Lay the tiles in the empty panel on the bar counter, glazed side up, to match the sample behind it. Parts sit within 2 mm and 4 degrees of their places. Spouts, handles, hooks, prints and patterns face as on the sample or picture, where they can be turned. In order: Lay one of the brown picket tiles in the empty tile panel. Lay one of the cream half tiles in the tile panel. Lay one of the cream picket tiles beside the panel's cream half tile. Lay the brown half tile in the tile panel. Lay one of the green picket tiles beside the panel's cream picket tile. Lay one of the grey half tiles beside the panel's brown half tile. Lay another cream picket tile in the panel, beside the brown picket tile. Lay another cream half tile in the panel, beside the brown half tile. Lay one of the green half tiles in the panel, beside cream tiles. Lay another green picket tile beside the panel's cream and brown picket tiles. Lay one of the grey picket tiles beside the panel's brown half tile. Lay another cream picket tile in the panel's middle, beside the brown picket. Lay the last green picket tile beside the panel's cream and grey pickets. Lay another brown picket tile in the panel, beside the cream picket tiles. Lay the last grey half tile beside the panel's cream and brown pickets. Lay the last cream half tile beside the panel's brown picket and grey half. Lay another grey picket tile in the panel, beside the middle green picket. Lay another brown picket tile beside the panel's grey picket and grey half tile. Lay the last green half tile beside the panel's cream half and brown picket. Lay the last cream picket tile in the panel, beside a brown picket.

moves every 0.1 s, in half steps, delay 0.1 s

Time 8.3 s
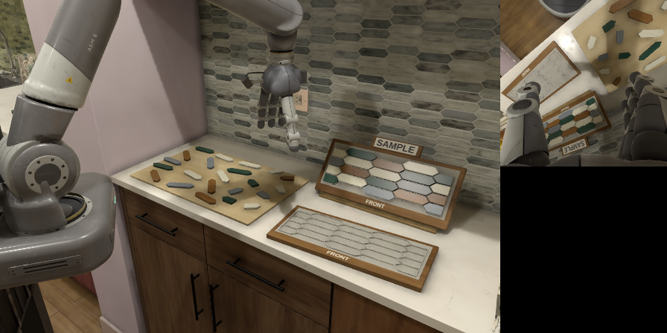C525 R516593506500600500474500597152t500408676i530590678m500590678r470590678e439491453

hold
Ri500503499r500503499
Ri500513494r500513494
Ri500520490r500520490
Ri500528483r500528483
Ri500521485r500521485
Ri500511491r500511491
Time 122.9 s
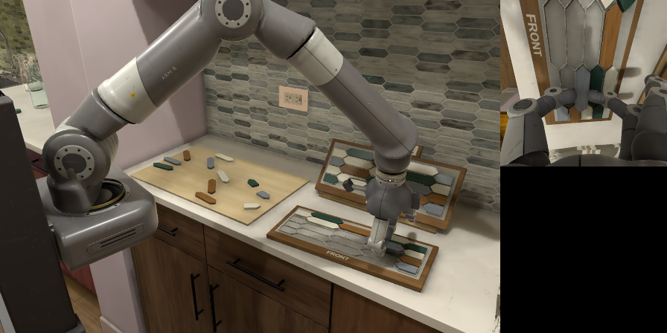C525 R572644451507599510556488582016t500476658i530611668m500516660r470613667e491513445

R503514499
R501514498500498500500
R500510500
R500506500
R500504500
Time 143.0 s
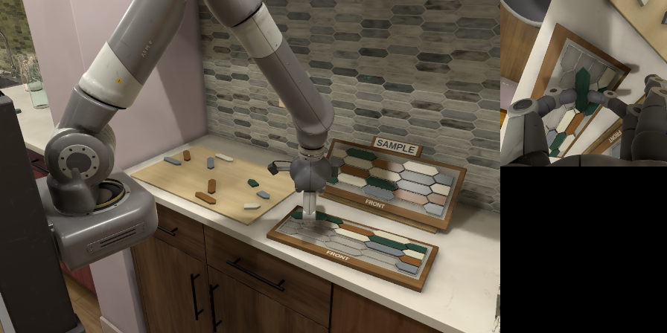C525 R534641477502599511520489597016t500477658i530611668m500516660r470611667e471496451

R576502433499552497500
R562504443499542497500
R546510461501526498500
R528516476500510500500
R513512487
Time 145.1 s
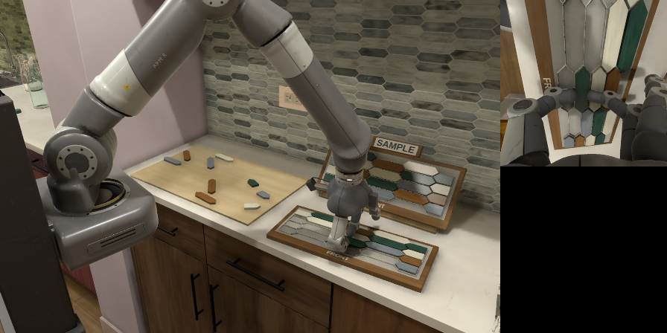C525 R553648460507599510556487582016t500477658i530611668m500516660r470611667e482505449

R500498500t500500499m500499500
R500496500t500498500m500502500
R499494502t500497500m500503500
R495488504t500494500i500503498m500509500r500503498
R489482509500504500500t500492501i500508494m500511500r500508494
R470478526499510502500t500495500i500510492m500509500r500510493
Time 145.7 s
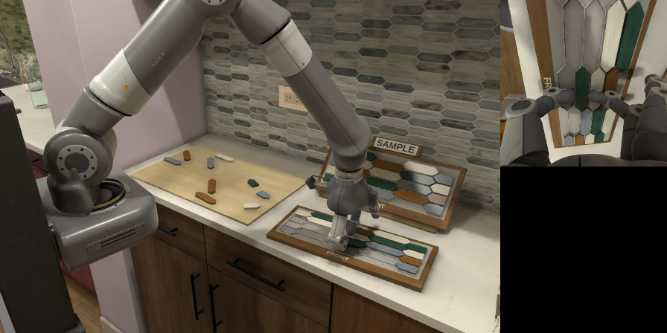C525 R552646461507599510556487582022t500474658i530611668m500520660r470612667e481504449

R448476545499514502500i500509492r500509494
R429482563499520502500i500506495r500506495
R415488576499526502500i500504497
R409494581499526502500i500503498r500503497
R408498583498526503500
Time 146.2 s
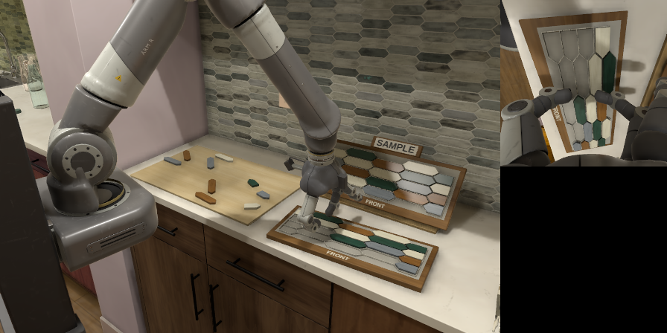C525 R537641475508599509569488572036t500469658i530624658m500529660r470621661e469496458

R406500582498528503500r500505496
R408500583499528502500r500505496
R406500582498526503500r500502498
R408500583498526503500
R407500584499528502500r500501499
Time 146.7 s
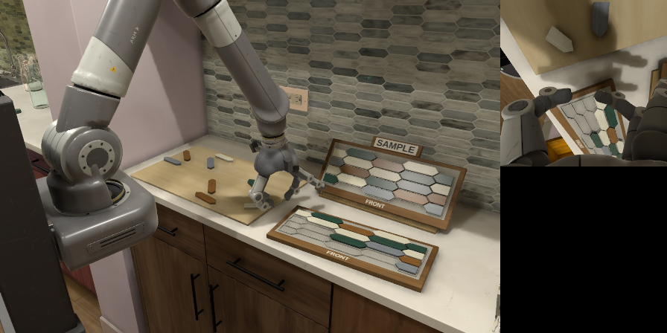C525 R511641497508600505585491551037t500469658i530625657m500529660r470624657e452491472

R405500583499528502500
R405500583499528504500e432504548
R408500583499528504500
R407500584501526503500
R409502581501526503500
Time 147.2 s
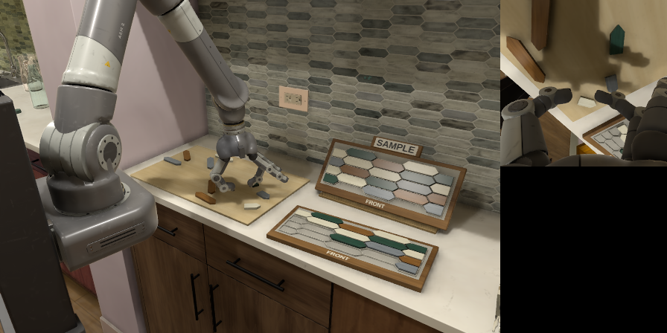C525 R485641521507600502596493526037t500469658i530625657m500529660r470623658e433492485

R420512569501524503500
R438522557499518502500
R457522539499510502500
R475516522
R489510509
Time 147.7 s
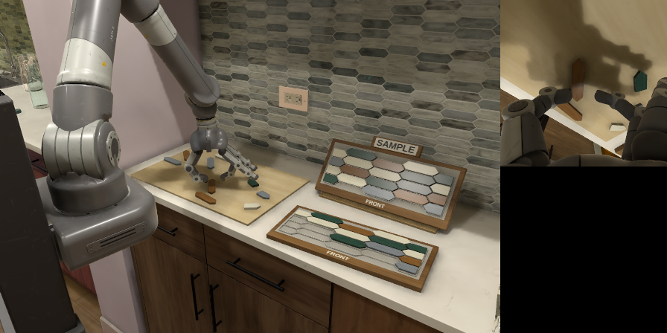C525 R465644538506600499600494507037t500469658i530625657m500529660r470623658e420497495

R498506503
R500502500502500501500
R501500498
hold
hold
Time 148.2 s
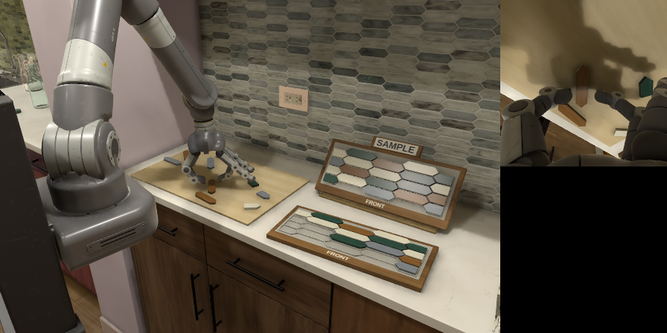C525 R464646540505600500600495507037t500469658i530625657m500529660r470623658e420497496

R500510500500502500500t500504500m500495500
R501518498t500505500
R500518500m500495500
R500510500t500503500m500495500
R501504498t500503500m500495500
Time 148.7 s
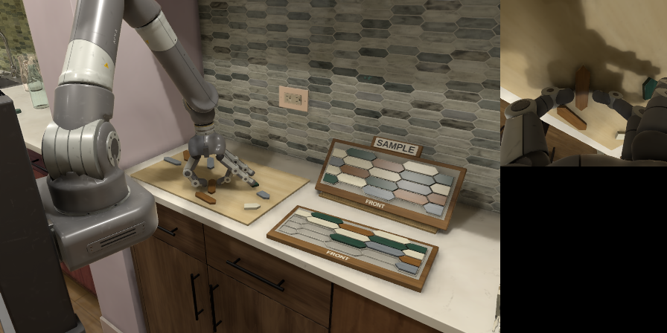C525 R464649539505600500600495506028t500473658i530625657m500524660r470623658e421499498

Rt500503500m500495500
R500500500t500504500m500495500
Rt500504500m500495500
Rt500504500m500495500
Rt500500499m500499499r500501499
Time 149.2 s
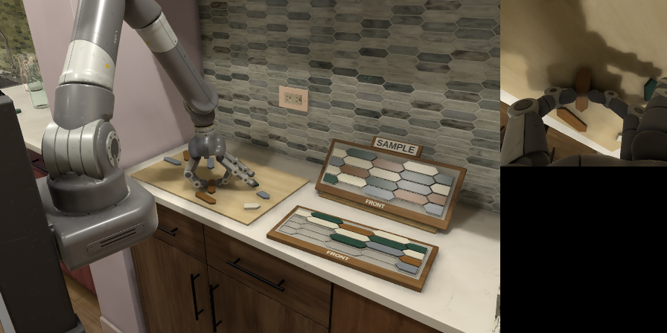C525 R464650539505600500600495506017t500477658i530625657m500517661r470623658e421499499

Rt500501499i500498502m500497498r500499501
Ri500495504r500497503
R500498500t500502499i500494505m500496498r500496503
R501494498i500495504r500496503
R504486498i500494505r500497503
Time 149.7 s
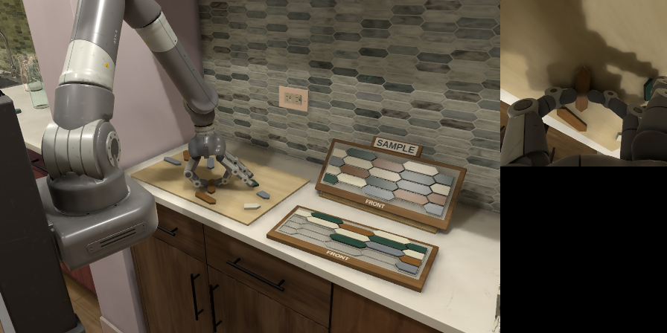C525 R464649539505600500600495506016t500477658i530620661m500516660r470619662e421499498

R507480493500498500500i500494504r500495504
R521476480501492498500
R537474467501486498500
R557476451500480500500i500497502
R571480437498474499500
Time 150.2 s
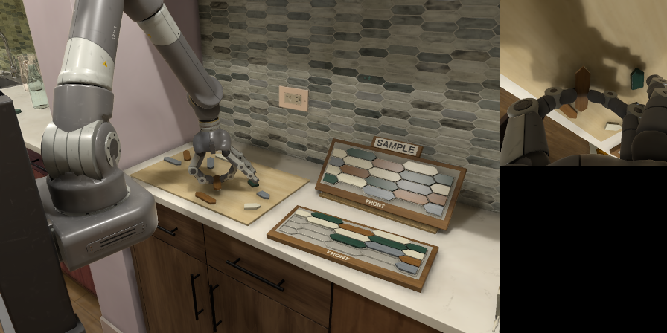C525 R470643534506600501599494514016t500477658i530613666m500516660r470614666e423495493

R582486428499470497500
R587492424501468498500
R590496421501468498500
R590498421499468497500
R589500422501468496500
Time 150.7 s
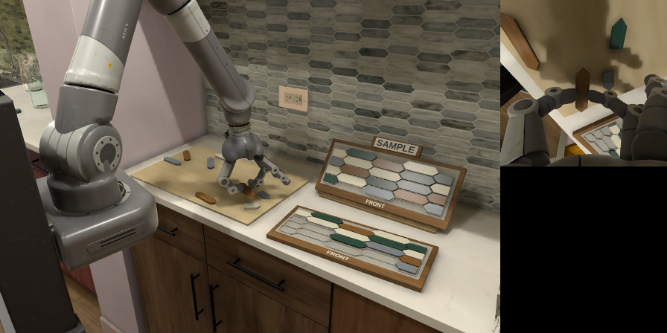C525 R494641513507600504590492542016t500477658i530610668m500516660r470614666e439491481

R589500422502468497500
R590500421501468498500
R590500421499466497500
R589500422502466497500
R586500423502468497500e557514451
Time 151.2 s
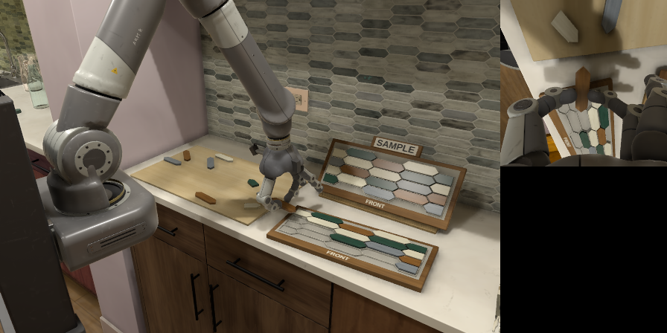C525 R518641491507599507572490569016t500477658i530610668m500516660r470614666e457492468

R579502430501472498500e550518459
R564506444501478498500e543518464
R544510460501488498500
R527512475501496498500
R514512490
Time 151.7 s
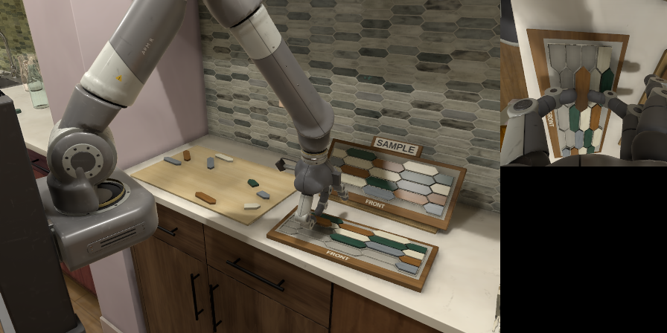C525 R536643476507599510556488582016t500477658i530610668m500516660r470614666e470496457

R504508498
R500504500
hold
hold
R500500500500498500500
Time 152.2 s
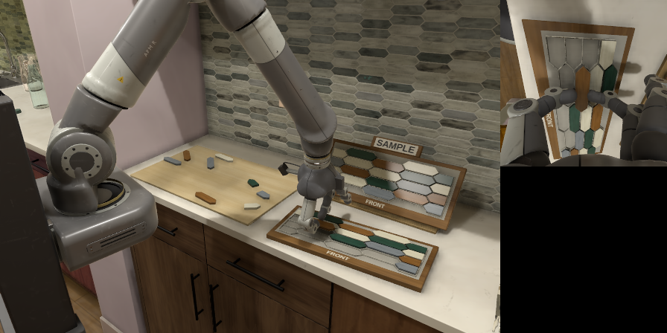C525 R537644475507599510556487582016t500477658i530610668m500516660r470614666e473498456

hold
hold
R500506500499500502500
R500512500499498502500
R500514500
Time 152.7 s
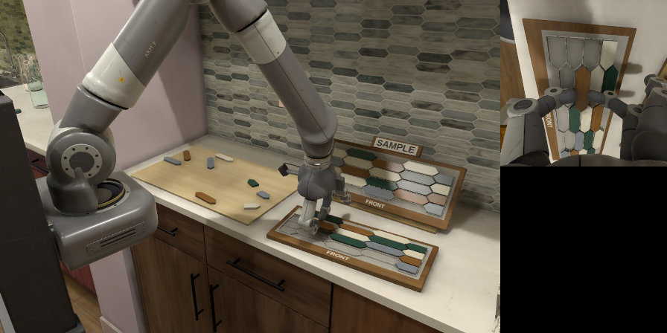C525 R537645475506599510555488583016t500477658i530610668m500516660r470614666e473498456

R501510498
R500506500
R499504502
hold
R500500500
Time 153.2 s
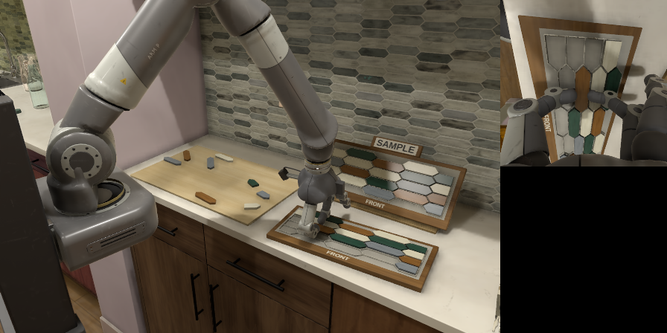C525 R537648475506599510555488583016t500477658i530610668m500516660r470614666e475500456

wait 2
Rt500501499m500498499
R500498500t500499500m500499500
R500496500t500498500m500502500
R500494500t500497500m500503500
R498488503t500493500i500505497m500510500r500504497
R491482510500502500500t500493500i500509493m500511500r500507494
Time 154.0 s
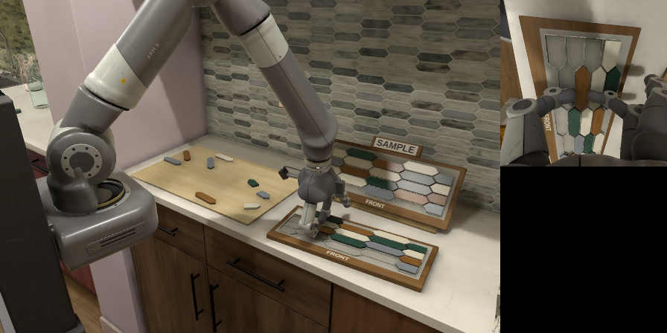C525 R537647475506599510555488583019t500475658i530610668m500518660r470614666e474499456

R477478530497506501500i500510492m500509500r500508493
R464478550497510501500i500509493r500507494
R451482573497516501500t500499500i500506495r500505496
R442488586498518503500i500503497
R436494592498518503500r500501499
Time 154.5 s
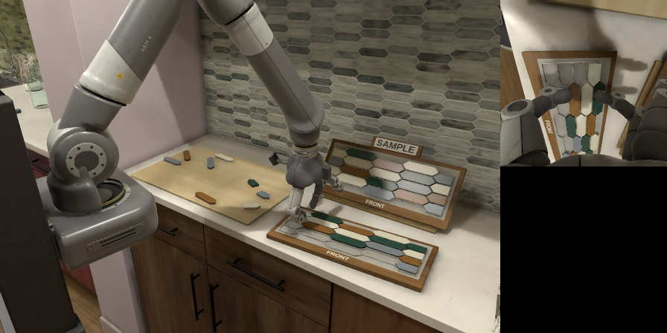C525 R530642486507599508561489578037t500469658i530624658m500529660r470624658e466495463

R435498593496518502500i500505496
R435500596496518502500i500505496
R437502593498518503500
R445512578498516503500
R455522564498514503500
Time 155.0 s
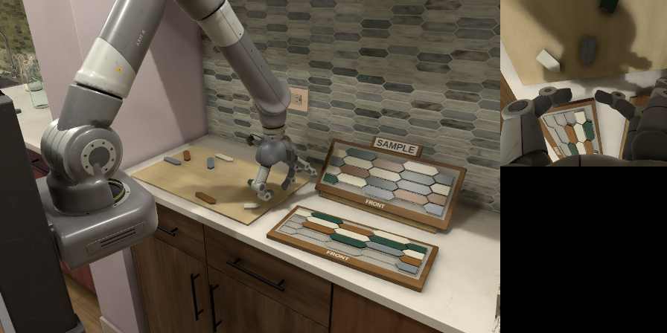C525 R512641512505600504575493566037t500469658i530624658m500529660r470624657e454495479

R471522543
R484518528502502501500
R492510512
R497506501
hold
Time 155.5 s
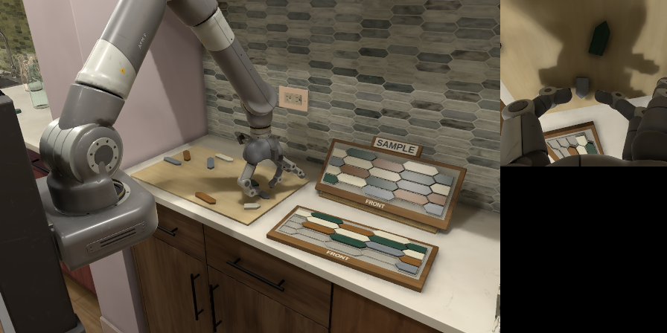C525 R504646523504600503579495561037t500469658i530624657m500529660r470624657e451499487

R500500500
hold
hold
R500510500500502500500t500505500m500495500
R499518502500504500500
R499516502t500505500m500495500
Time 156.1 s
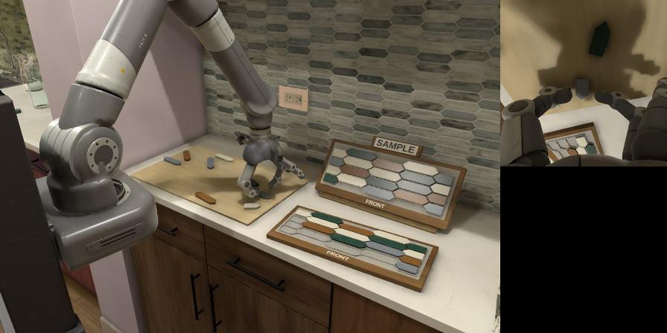C525 R504647523504600503579495561035t500469658i530625657m500528660r470624657e452499487

R500510500t500503500m500495500
R500506500t500503500m500495500
R500502500t500503500m500495500
Rt500504500m500495500
Rt500504500m500495500
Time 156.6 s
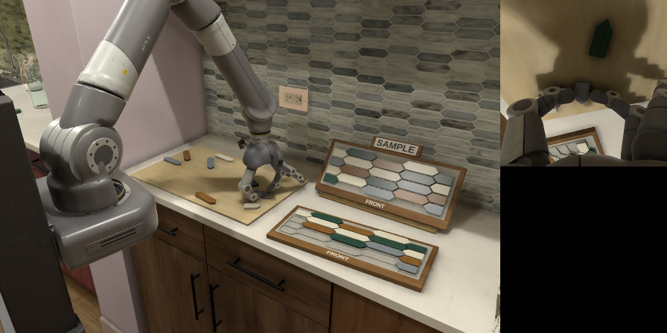C525 R504650523504600503580495560022t500475658i530625657m500520660r470624657e453501489

Rt500504500m500495500
Rt500500499m500499499
Rt500501498i500498502m500497498r500497503
Ri500496504r500493506
R500498500t500502499i500494505m500496498r500493506
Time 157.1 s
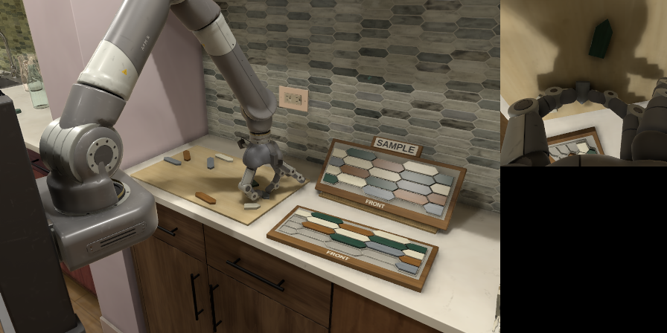C525 R504650523504600503580495560016t500477658i530624658m500517660r470623658e453501488

R500494500i500495504
R502486497i500496503r500496503
R505480489500498500500i500495503r500496503
R514476476501492498500i500495504r500496503
R525474459501488498500i500495504r500497502
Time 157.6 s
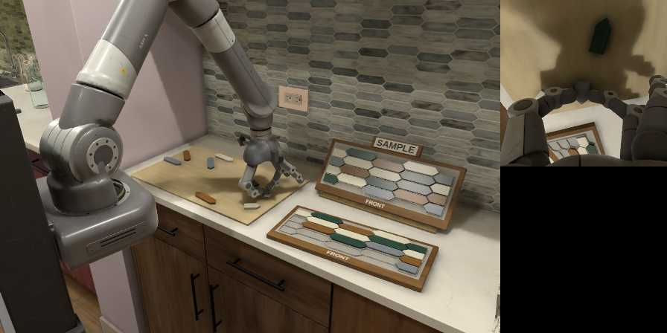C525 R505646522504600503579495561016t500477658i530615665m500517660r470615665e452499487

R537476438501484498500
R545480422502478497500i500499501r500498501
R553486410504474498500r500498501
R556492405504474498500i500502499r500498501e534492439
R551500414504476498500i500502498
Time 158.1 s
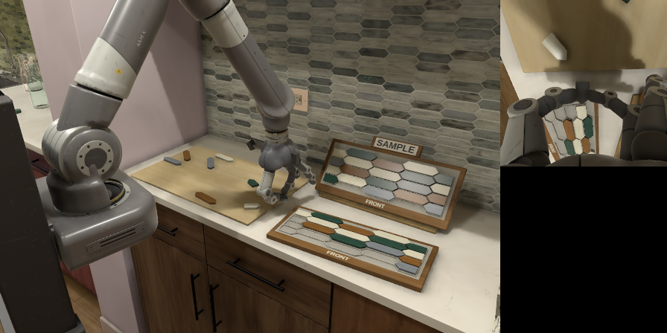C525 R517641501506600507565491575016t500477658i530613667m500517660r470611667e457494472

R541504431502480497500i500503497
R530510452501490498500
R518514469501496498500
R509512487
R502508494
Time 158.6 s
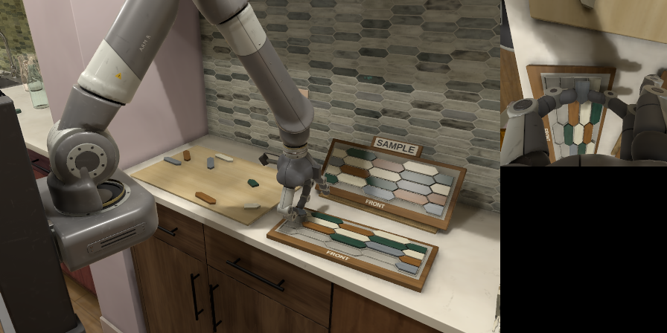C525 R526643487506599510555488583016t500477658i530611668m500517660r470610668e465495461

R500504500
R500502500
hold
hold
R500508500
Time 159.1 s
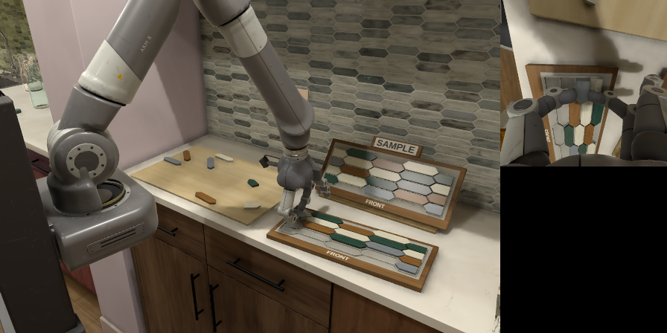C525 R526644487507599510555488583016t500477658i530611668m500517660r470610668e466495461

R501514503500502500500
R502514501
R500510500
R498508499
R500506500
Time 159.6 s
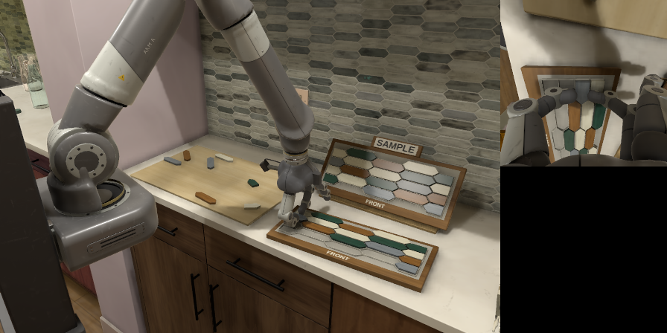C525 R526647487507599510556488582016t500477658i530611668m500517660r470610668e468497462

hold
hold
hold
Rt500501499i500503498m500498499
Rt500500499i500501500m500499500
Rt500498500m500502500
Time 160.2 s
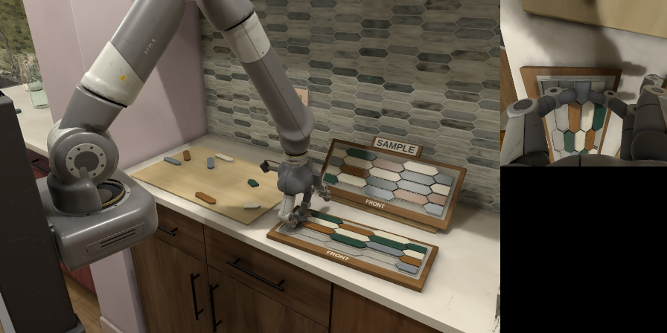C525 R526648487507599510556488582016t500477658i530611668m500517660r470610668e469497462

Rt500497500m500503500
Rt500495500i500500501m500506500r500501499
Rt500491501i500507495m500511500r500507495
Rt500494500i500510492r500511493
Ri500507494r500510493
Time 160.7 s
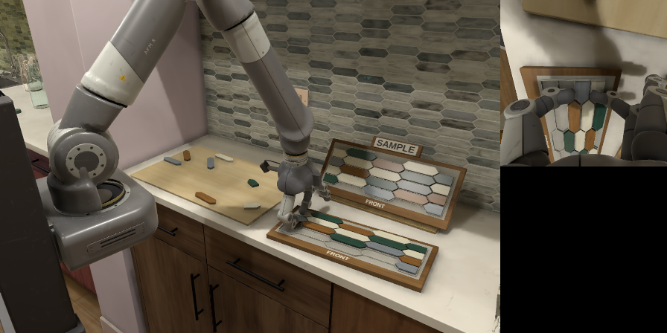C525 R526648487507599510556488582024t500473658i530612668m500521660r470611667e469497462

Ri500505495r500507494
Ri500505496r500504496
hold
hold
R500498500i500505495r500501499
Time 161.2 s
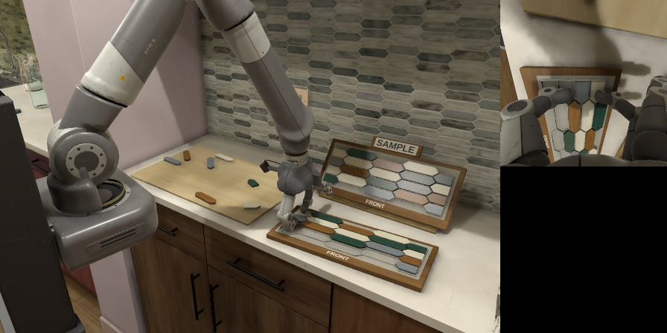C525 R526648487507599510556488582037t500468658i530620662m500529660r470623658e469497462

R500496500
R497492501500498500500i500503497
R493484503500496500500i500505496
R483478510500492500500
R465476523499482502500i500503497
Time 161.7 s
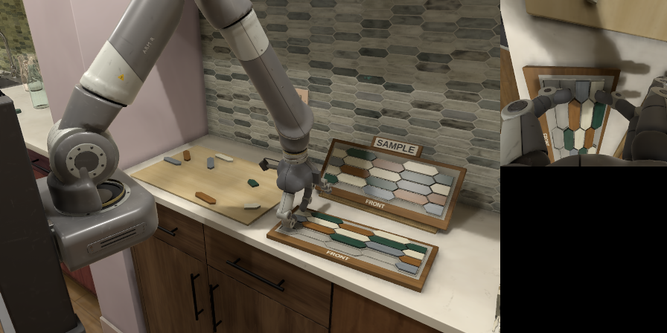C525 R525646487507599510554488583037t500468658i530622660m500529660r470624657e467496462

R448480535496472502500
R435484543494464501500
R427490547494460501500
R422496551496458502500
R427506547496460502500
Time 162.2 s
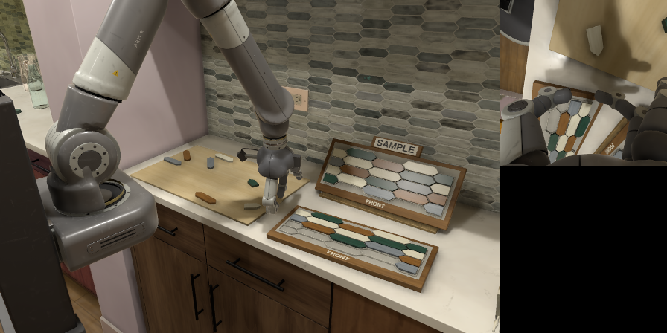C525 R510641497503600508529491595037t500468658i530624657m500529660r470624657e458491463

R440518539496466502500
R455524530496476502500
R472520520
R484514509500498500500
R493508503
